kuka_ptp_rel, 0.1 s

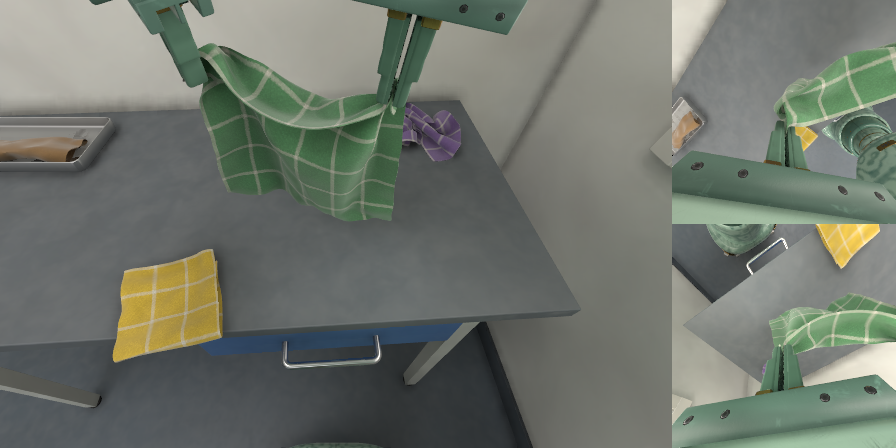R joints 126 23 -78 109 150 -123 -34, 410 -50 1191, 26 5 -97, 24 96 11, 3. L joints 132 34 -90 106 149 -122 60, 459 140 1184, 25 5 -97, -78 -58 -23, 2. Torso joints 294. Base. Head 0 52. Camera 159 0 1322, 61 0 -79, 0 -100 0

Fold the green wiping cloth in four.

R: PTP_REL {A1 -0.07, A2 -0.02, A3 -0.01, A4 -0.09, A5 -0.04, A6 -0.02, A7 -0.06}
R: GRIP(6.0)
L: PTP_REL {A1 -0.07, A2 -0.02, A3 0.00, A4 -0.09, A5 -0.05, A6 -0.01, A7 -0.07}
L: GRIP(0.0)
